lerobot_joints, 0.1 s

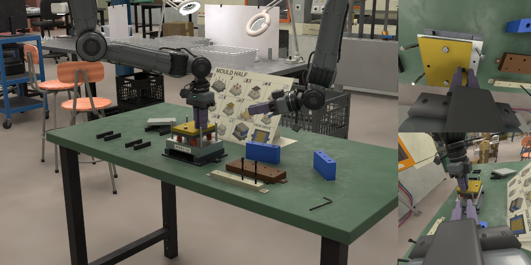R joints -34 63 -50 82 2 61 6, 66 -299 190, 31 91 -26, 95 -33 0, 13. L joints 0 1 -78 82 0 -81 30, 123 -125 123, 0 0 -100, -74 -67 0, 15. Torso joints 766. Base. Camera -1625 -113 622, 96 0 -29, -1 -100 -2
{"right_j1.pos": -33.5, "right_j2.pos": 63.2, "right_j3.pos": -49.9, "right_j4.pos": 81.9, "right_j5.pos": 2.3, "right_j6.pos": 60.8, "right_j7.pos": 5.7, "right_grip.pos": 14, "left_j1.pos": 0.1, "left_j2.pos": 0.6, "left_j3.pos": -77.9, "left_j4.pos": 81.5, "left_j5.pos": -0.1, "left_j6.pos": -80.7, "left_j7.pos": 30.3, "left_grip.pos": 16, "t1.pos": 765.9, "forward.pos": 0.0, "left.pos": 0.0, "turn_left.pos": 0.0}

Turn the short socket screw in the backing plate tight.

{"right_j1.pos": -33.8, "right_j2.pos": 63.6, "right_j3.pos": -49.5, "right_j4.pos": 81.9, "right_j5.pos": 2.5, "right_j6.pos": 61.0, "right_j7.pos": 6.0, "right_grip.pos": 14, "left_j1.pos": 1.1, "left_j2.pos": -3.6, "left_j3.pos": -76.7, "left_j4.pos": 76.9, "left_j5.pos": -0.7, "left_j6.pos": -80.3, "left_j7.pos": 29.6, "left_grip.pos": 15, "t1.pos": 765.7, "forward.pos": -0.2, "left.pos": 0.5, "turn_left.pos": 0.0}
